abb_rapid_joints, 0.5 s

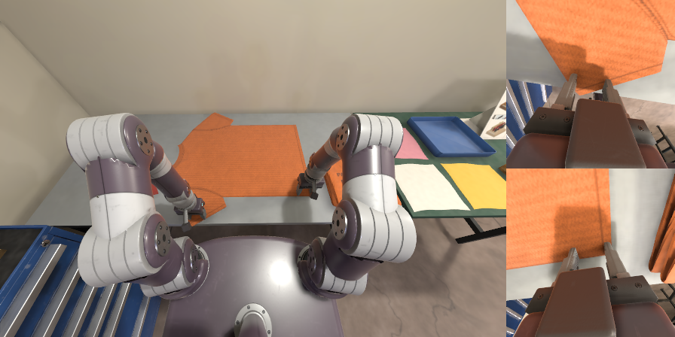R joints 9 14 44 101 0 22 -10, 378 -238 815, 0 0 -100, 2 -100 0, 50. L joints 13 3 43 128 1 5 -13, 265 234 820, 1 0 -100, 1 -100 0, 50. Torso joints 643. Base. Head 0 54. Camera 14 0 1509, 58 0 -81, 0 -100 0
T_ROB_R: MoveAbsJ [8.8,13.7,43.6,101.0,-0.2,21.9,-9.8], vmax, fine, tool0;
T_ROB_R: g_MoveTo 50.0;
T_ROB_L: MoveAbsJ [12.7,3.4,42.8,128.5,0.8,4.9,-12.6], vmax, fine, tool0;
T_ROB_L: g_MoveTo 50.0;
Set_torso [643.2];
Set_base [0.0,0.0,0.0];
Set_head [-0.1,54.4];

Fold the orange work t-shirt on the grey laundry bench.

T_ROB_R: MoveAbsJ [8.8,15.6,41.7,102.3,-0.2,20.7,-9.8], vmax, fine, tool0;
T_ROB_L: MoveAbsJ [12.6,2.8,45.3,126.5,0.7,5.1,-12.6], vmax, fine, tool0;
Set_torso [638.7];
